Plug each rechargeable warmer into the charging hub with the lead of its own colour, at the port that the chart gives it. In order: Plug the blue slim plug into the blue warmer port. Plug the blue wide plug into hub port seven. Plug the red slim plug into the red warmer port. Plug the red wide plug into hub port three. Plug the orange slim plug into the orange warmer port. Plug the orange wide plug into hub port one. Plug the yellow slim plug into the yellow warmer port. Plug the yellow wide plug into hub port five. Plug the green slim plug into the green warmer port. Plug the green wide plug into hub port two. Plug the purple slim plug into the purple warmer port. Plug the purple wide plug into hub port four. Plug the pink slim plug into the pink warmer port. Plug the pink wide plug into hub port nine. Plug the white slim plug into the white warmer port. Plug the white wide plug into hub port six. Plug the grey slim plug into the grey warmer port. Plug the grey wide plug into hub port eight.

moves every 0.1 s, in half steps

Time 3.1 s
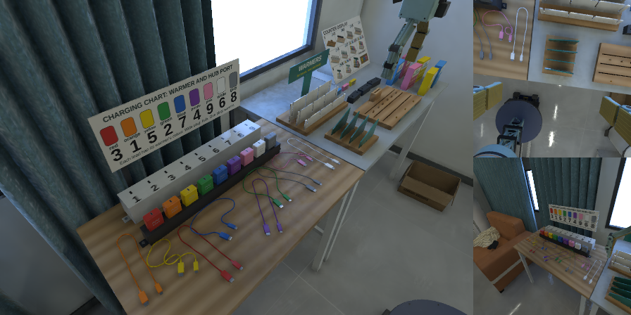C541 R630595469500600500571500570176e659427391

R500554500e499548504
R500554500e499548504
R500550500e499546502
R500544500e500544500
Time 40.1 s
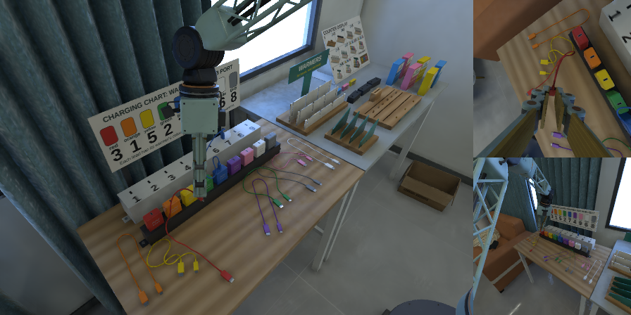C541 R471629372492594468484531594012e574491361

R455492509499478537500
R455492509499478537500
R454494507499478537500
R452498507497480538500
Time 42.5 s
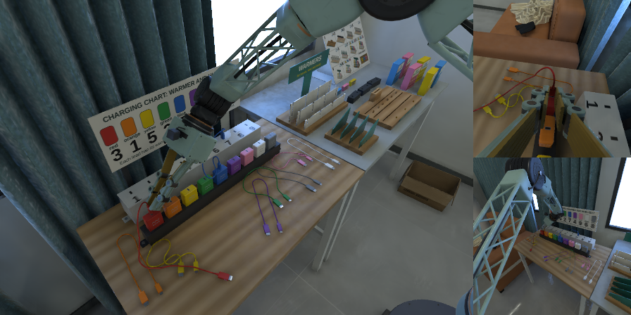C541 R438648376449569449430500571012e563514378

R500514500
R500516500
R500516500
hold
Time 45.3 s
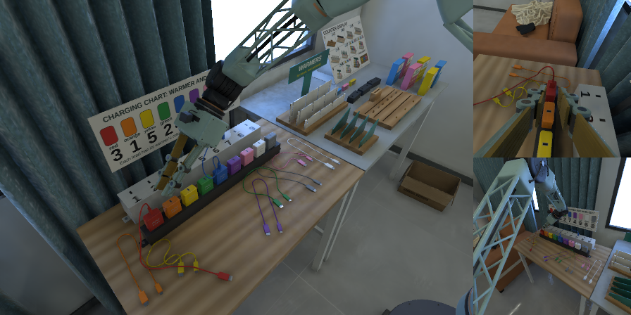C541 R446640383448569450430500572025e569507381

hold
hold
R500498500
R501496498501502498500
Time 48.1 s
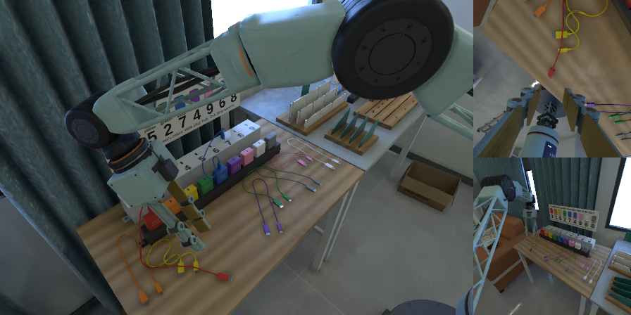C541 R473641344546587484511512599046e543526339

R520572473508516463500
R517580477506514466500
R513576485505514470500
R510558489503510477500
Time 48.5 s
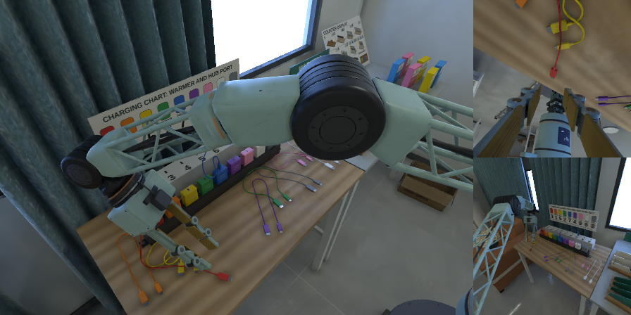C541 R476656340563575482525502597046e533550338

R506540492500506484500
R505518495
hold
hold
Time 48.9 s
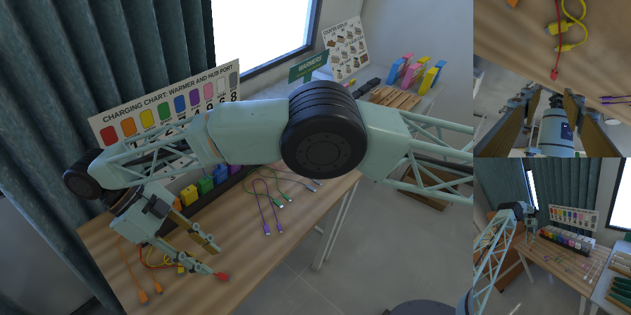C541 R477660339567572481527500596046e530560338

hold
hold
hold
R504512499504502499484
R509526496508502498500
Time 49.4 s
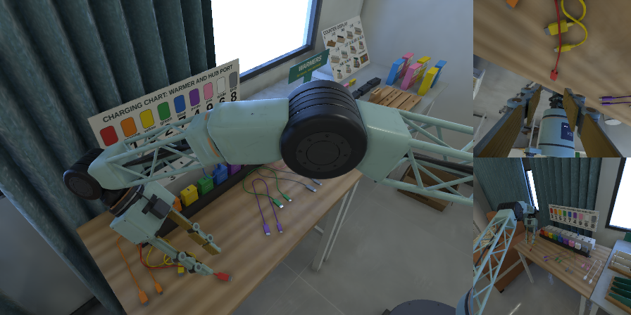C541 R477661339567572481527500596046e530560338

R519546491513502495500
R524558488515502494500
R522558490514502497500
R516544496508502500500
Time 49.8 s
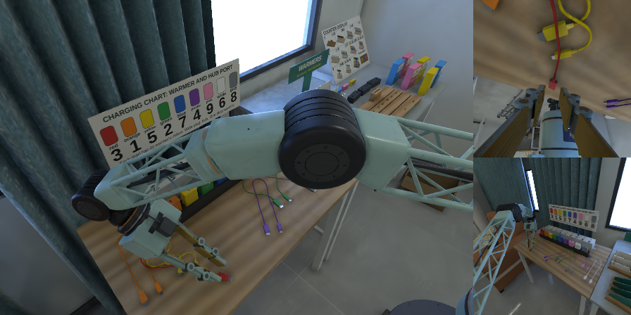C541 R481671337569571487529490595030e529563335

R506526501
R502514501
hold
hold
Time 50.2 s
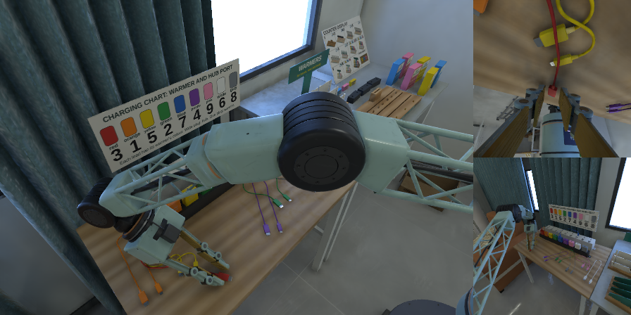C541 R482675337569571487529489595030e529563335

hold
hold
hold
R500500500502500500470
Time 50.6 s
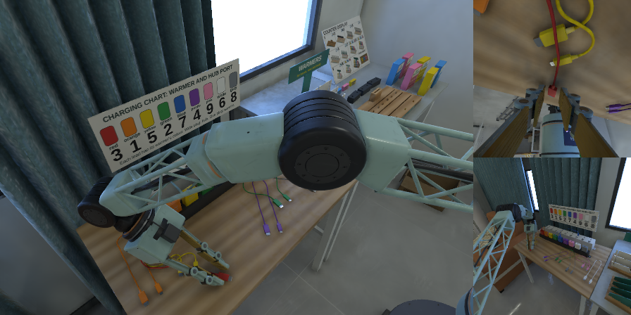C541 R482675337569572487529489595030e529563335

hold
hold
hold
hold
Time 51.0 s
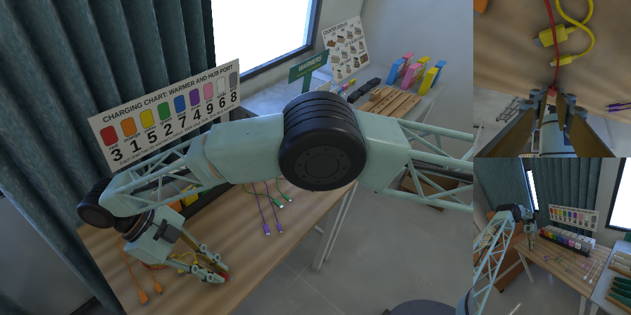C541 R482675337569572488529488595017e529563334

hold
R500502500
R500506500
R500508500
R500512500
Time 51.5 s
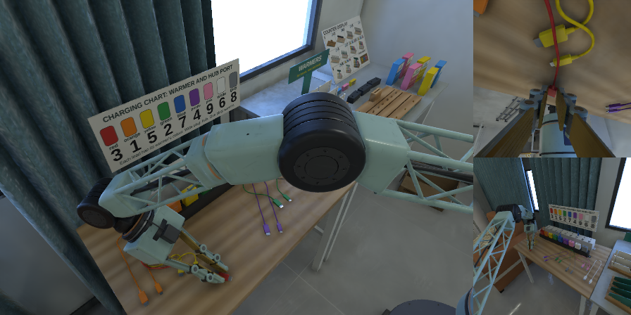C541 R482675337569571488529488595017e529564334

hold
R500512500
hold
hold
R500508500
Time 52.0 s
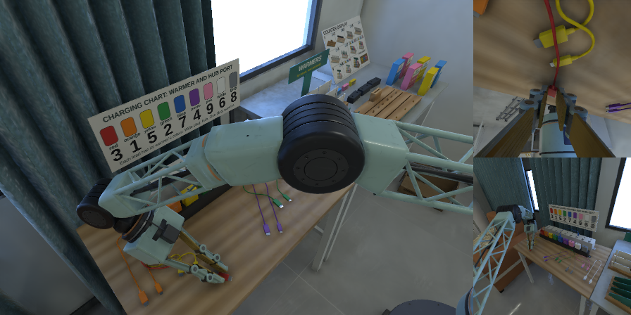C541 R482675337569571488529488595017e529564334

R500502500500500502511
hold
hold
R500500500
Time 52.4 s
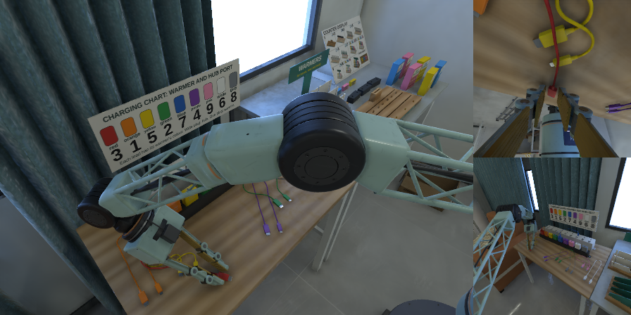C541 R482675337569572488529488595028e529563334

R500500500498500500500
R501500504486502503500
R502500508477502508500
R502498510481502507500
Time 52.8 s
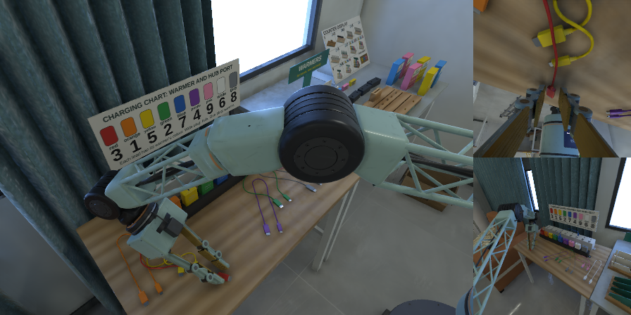C541 R482675338567572481530498596028e530562338

hold
hold
R500500500
hold
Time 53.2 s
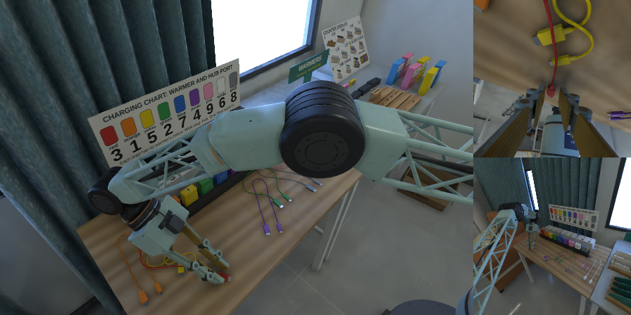C541 R482675338566572479530500595029e531561340

R500500498504500499500
R499498496512500497500
R498498492519498493500
R498498492523498492500
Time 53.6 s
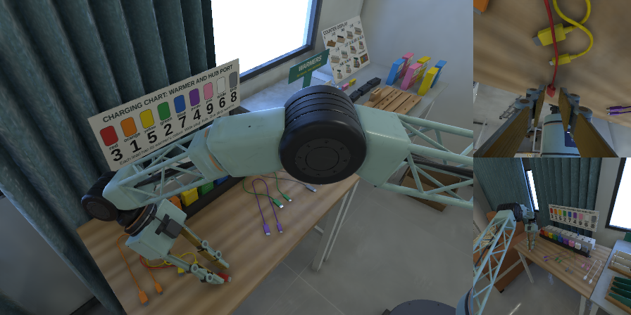C541 R482675337568572485530491595028e530562337

R499498494521498493500
R500498498513500495500
hold
hold
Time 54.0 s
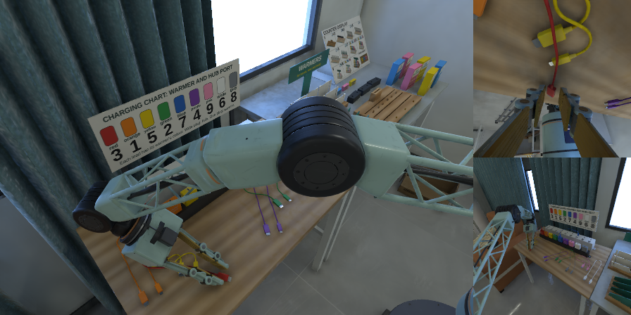C541 R482675337570571491530483594028e529564333

R500498498500498500488
hold
R500500500500500500500
hold
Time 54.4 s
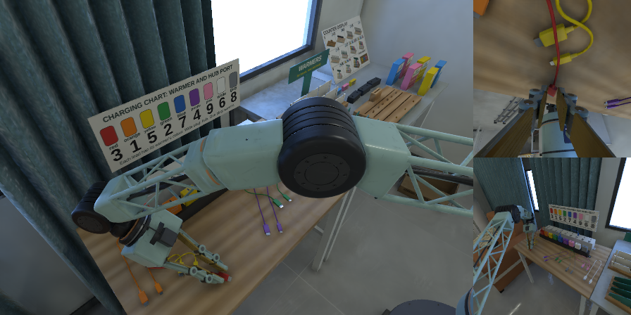C541 R482674337570571491529483594019e529564332

hold
hold
R500502500496500501500
R500506502487500505500
R503510505479500507500
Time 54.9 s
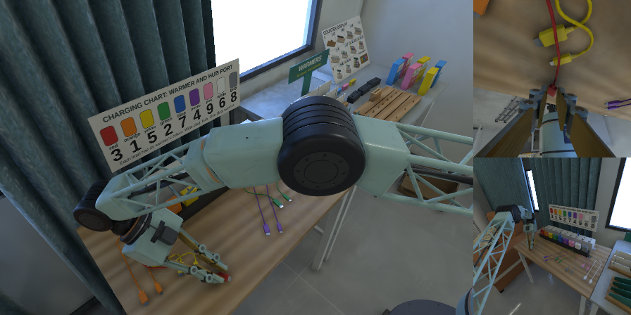C541 R482674337569571489529487595019e529564334

R503512505477500508500
R501514504481500507500
R502514501
R502514500
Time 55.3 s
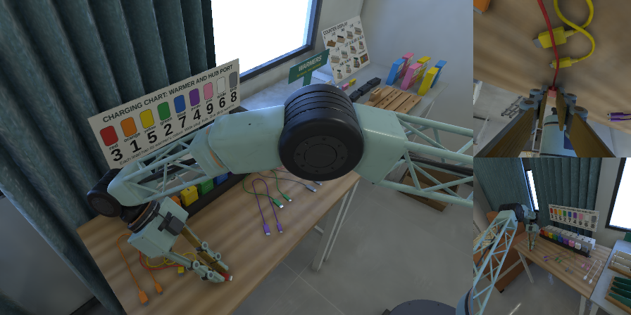C541 R482676338566572479530500596018e530562339

R500514500500500500491
R500514500500500500491
R502514500500500500491
hold
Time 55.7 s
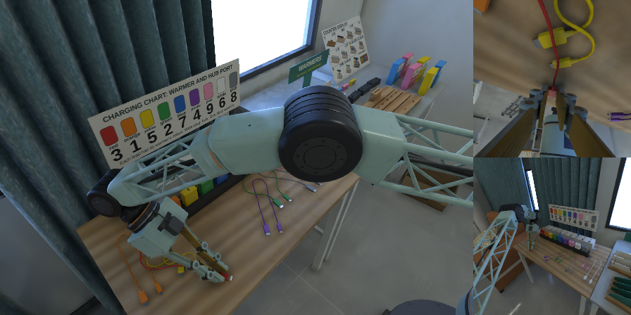C541 R482676338567571479530500596017e530563339

hold
hold
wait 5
R502504500499500504500
R502492500499498506500
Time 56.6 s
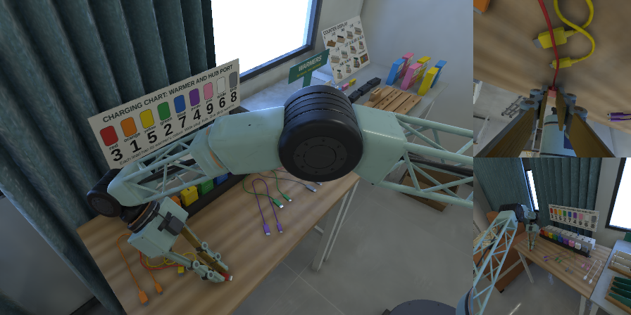C541 R482676338566572479530500596016e530562339

R499470506499494513500
R496446515498490517500
R491420533496488526500
R486412545495486532500
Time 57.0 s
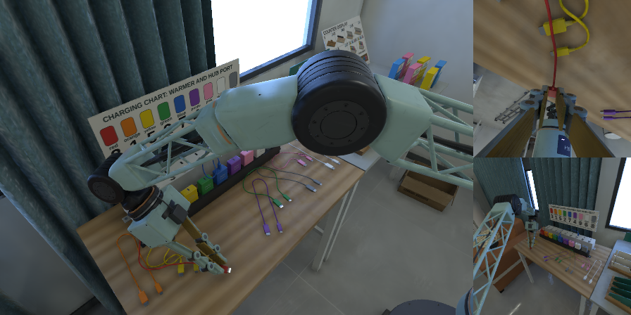C541 R482669340561577481525504597016e535546340

R485406555494484534500
R484406561494482536500
R483404564494480536500
R481404566494480536500
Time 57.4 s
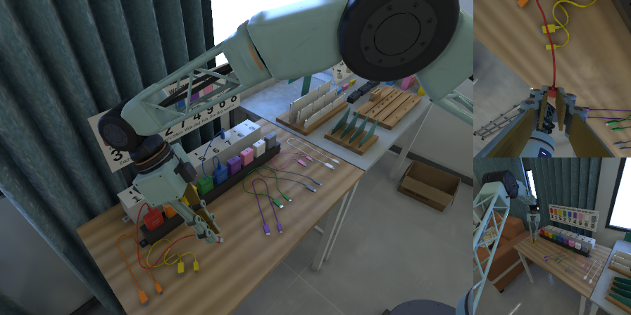C541 R478647353540590483508515599016e548520345

R483408564496482536500
R483410566494482536500
R481416564494482536500
R476428570494482534500
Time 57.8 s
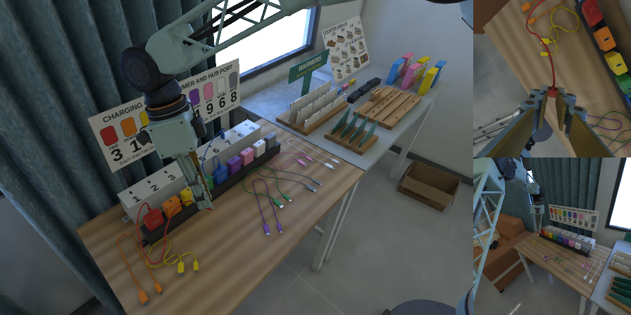C541 R475631365522596483493519598016e562500351

R470444571494482536500
R464458574494482536500
R461466575492484537500
R459470576492484537500
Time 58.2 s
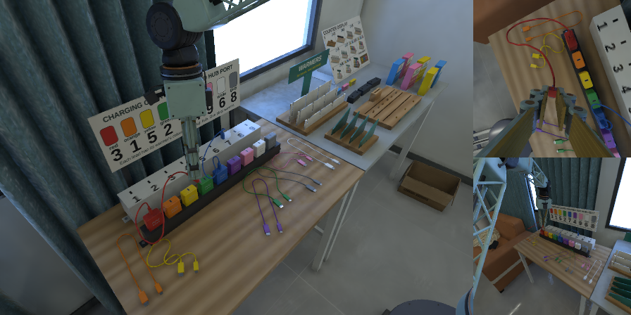C541 R469620379501598480475520595016e571493359

R459474576493482539500
R459474576493482541500
R457482576493484539500
R456492572493484539500
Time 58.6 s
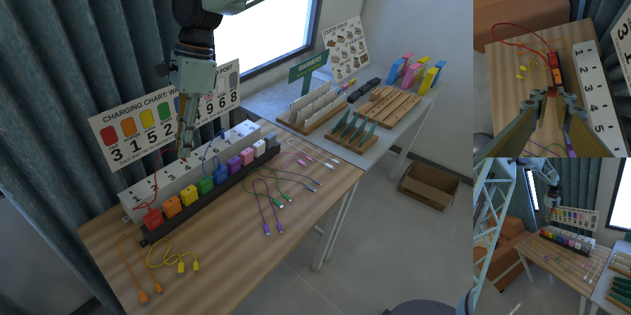C541 R460614395480594473458516589016e577493370

R454510567493484539500
R455526562493484539500
R454540558491484539500
R454548556491484539500
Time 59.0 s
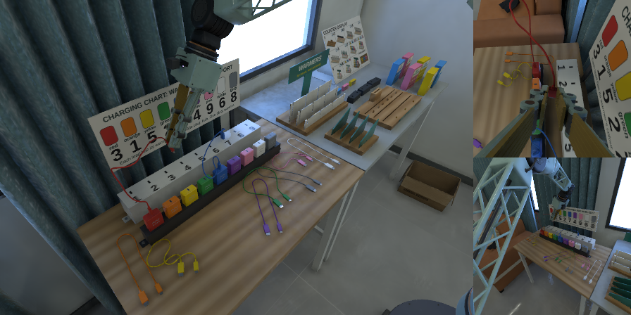C541 R450618409460584464442507581016e576500383

R455560552492486537500
R458570547493488532500
R464584538494492526500
R472592529496494519500
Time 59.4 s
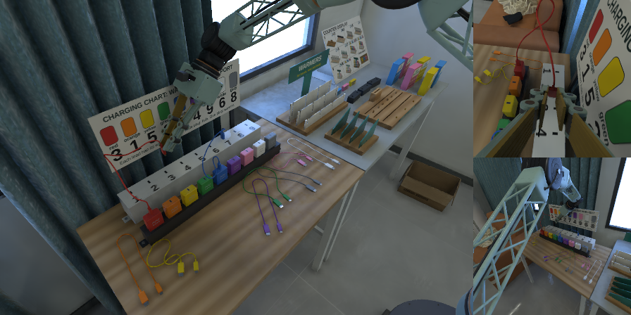C541 R442631419449573455433498574016e572517396

R481588517497498513500
R488578511
R495558505
R498540500
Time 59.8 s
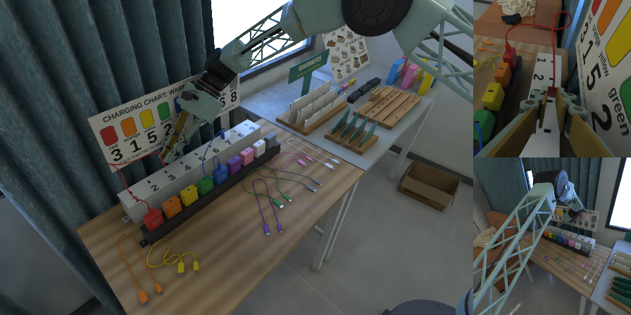C541 R439646422445569453432496573016e568529402

R500524498
R500512498
hold
hold
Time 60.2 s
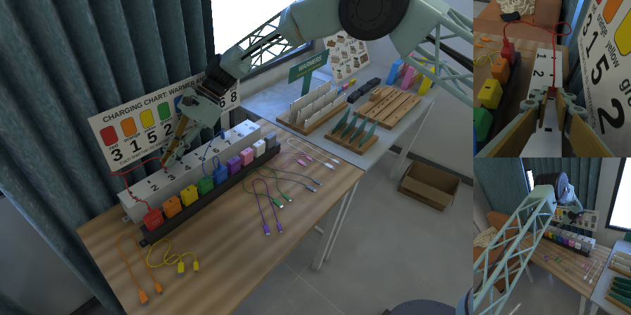C541 R439650422445570454433496574016e567530402

hold
R500504500
R502508501
R502514501
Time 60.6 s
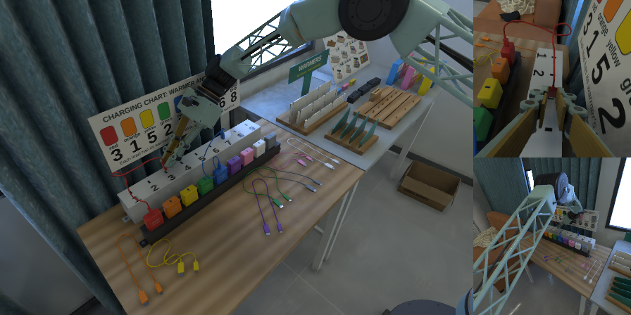C541 R439650422445570454433496574016e567530402

R500516500
R500514500
R500516500
hold
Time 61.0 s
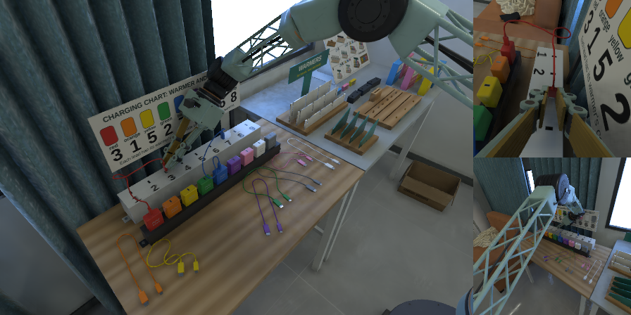C541 R439651422444568453433495574016e567531402

hold
R498512499
R498506499
R498502499
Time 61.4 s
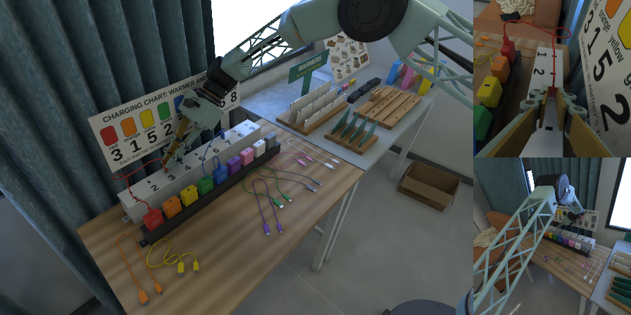C541 R439651422445569454433495574016e567531402

R497500497
R499504496
R500508498
R500514498
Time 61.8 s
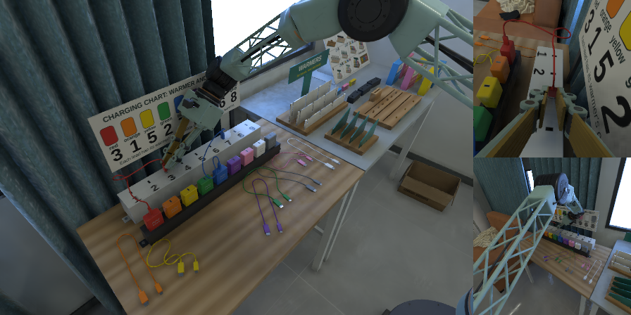C541 R439651422445570454433495574016e567531402

R500516498
hold
hold
R498518499
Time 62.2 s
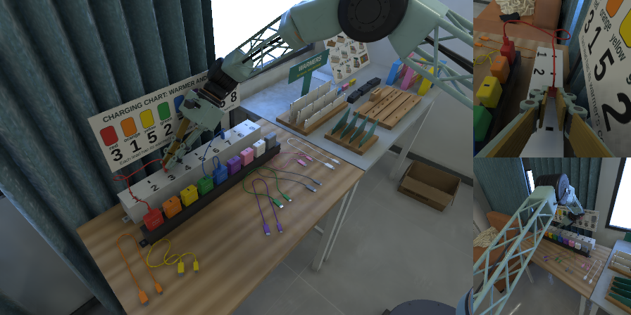C541 R439652422444568454433495574016e567531402

R498522499
R498526499
R499530496
hold
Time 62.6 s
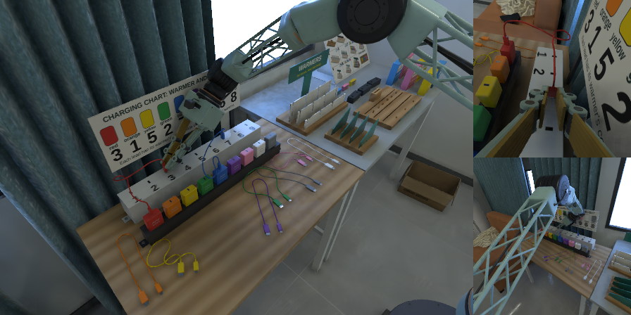C541 R439652422444568453432495574016e567532403

hold
hold
hold
hold
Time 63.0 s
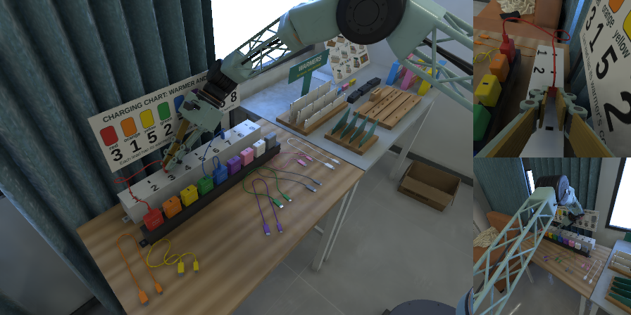C541 R439653422444569454433495574016e567532402

R500520498501500498500
R500522498
hold
hold
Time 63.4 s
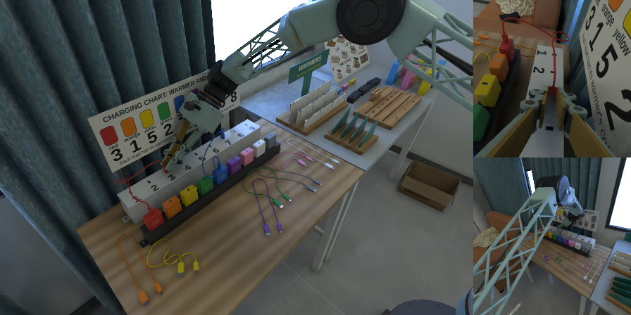C541 R439653422444568453433495574016e567533403

R500518498
R500512498
R500506498
R500502498501500498513
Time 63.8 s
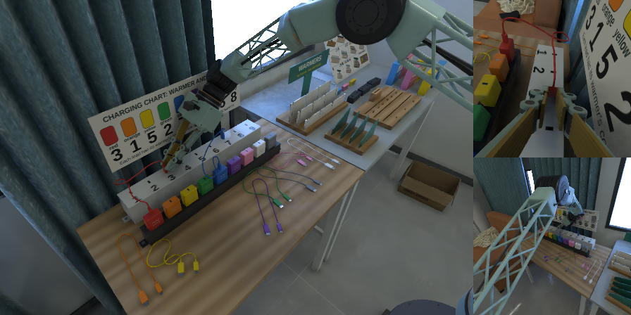C541 R439653422445569454433495574016e567532402

hold
hold
hold
hold
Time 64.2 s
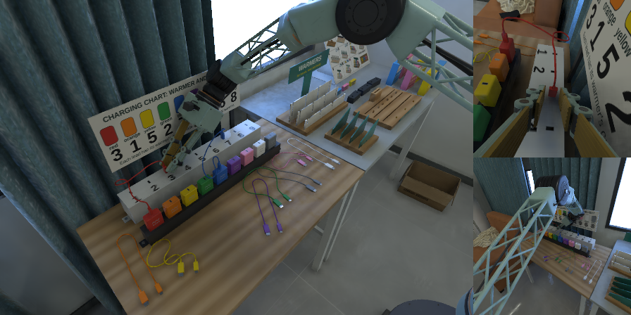C541 R439654422445569454433495574029e567532402

hold
R502498501
R505492505
R513484511
R526468521
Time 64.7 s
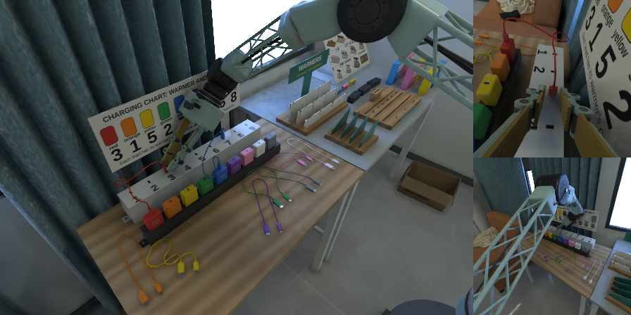C541 R440652423445570454433495574029e567531402

R536456528
R534454529
R526470521
R513486511
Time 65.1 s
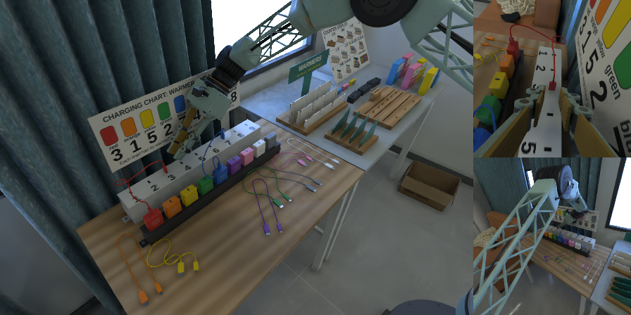C541 R446645428444569454433495574029e573524404

hold
hold
hold
R505488497500500498500
